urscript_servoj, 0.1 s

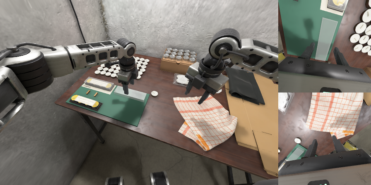R joints 64 61 -63 119 -99 99 -67, 378 -252 889, 0 0 -100, -85 -52 0, 50. L joints 83 4 -97 59 87 -80 120, 524 2 817, 0 0 -100, 90 -43 0, 64. Torso joints 364. Base. Head -6 49. Camera 118 -8 1234, 66 -7 -75, -10 -100 0
servoj([1.1090, 1.0597, -1.0948, 2.0816, -1.7285, 1.7345, -1.1665]) # right
rq_move(138) # right
servoj([1.4406, 0.0714, -1.6887, 1.0246, 1.5229, -1.3943, 2.0908]) # left
rq_move(107) # left
set_torso([0.364])
set_base([0.000, 0.000, 0.0000])
set_head([-0.0993, 0.8516])

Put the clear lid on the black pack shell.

servoj([1.4104, 0.0592, -1.6959, 0.9988, 1.5050, -1.3701, 2.0820]) # left
set_base([0.000, 0.000, -0.0002])
